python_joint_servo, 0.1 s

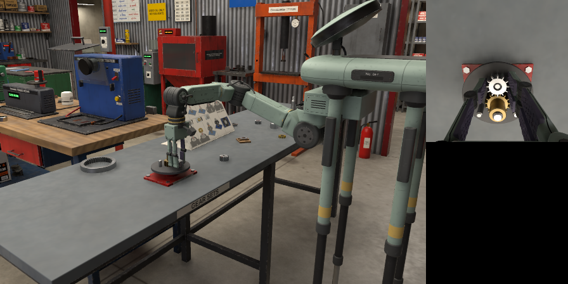R joints 4 110 -86 92 -70 93 -90, 601 369 914, 0 0 -100, 1 100 0, 38. Torso joints 583. Base. Camera -277 1337 1379, 57 -77 -29, -81 -59 0
arm.servo_j([0.070, 1.924, -1.501, 1.609, -1.215, 1.627, -1.567])
arm.gripper.move(0.038)
torso.move(0.583)
base.move(0.000, 0.000, 0.000)

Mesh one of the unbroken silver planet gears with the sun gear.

arm.servo_j([0.072, 1.917, -1.507, 1.616, -1.222, 1.619, -1.565])
arm.gripper.move(0.029)
